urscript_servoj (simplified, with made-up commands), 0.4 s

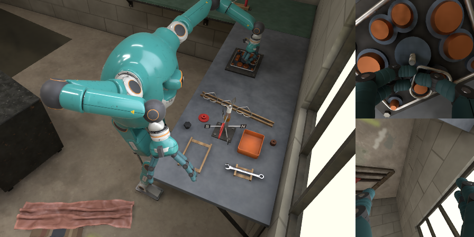R joints 64 136 -40 127 99 -68 10, 367 -496 273, 41 -33 -85, 89 34 30, 126, tips 0 -75 146, 12 74 147, -12 74 147. L joints 68 100 -73 86 -75 69 58, 417 566 24, 0 0 -100, 56 83 0, 0, tips 0 9 129, 12 -6 131, -12 -12 130. Torso joints 452. Base. Camera 548 -902 1075, -25 61 -75, 92 40 2
right: servoj([1.1156, 2.3781, -0.7017, 2.2113, 1.7284, -1.1799, 0.1763])
right: rq_move(0)
right: set_thumb([0.000, -0.075, 0.146])
right: set_index([0.012, 0.074, 0.147])
right: set_middle([-0.012, 0.074, 0.147])
left: servoj([1.1941, 1.7457, -1.2791, 1.5054, -1.3164, 1.1988, 1.0080])
left: rq_move(254)
left: set_thumb([0.000, 0.009, 0.129])
left: set_index([0.012, -0.006, 0.131])
left: set_middle([-0.012, -0.012, 0.130])
set_torso([0.452])
set_base([0.000, 0.000, 0.0000])

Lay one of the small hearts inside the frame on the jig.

right: servoj([1.1157, 2.3782, -0.7009, 2.2111, 1.7288, -1.1807, 0.1762])
left: servoj([1.1949, 1.7460, -1.2777, 1.5043, -1.3151, 1.2018, 1.0065])
left: rq_move(234)
left: set_thumb([0.000, 0.015, 0.130])
left: set_index([0.012, -0.013, 0.131])
left: set_middle([-0.012, -0.018, 0.131])
set_base([0.000, 0.000, 0.0001])
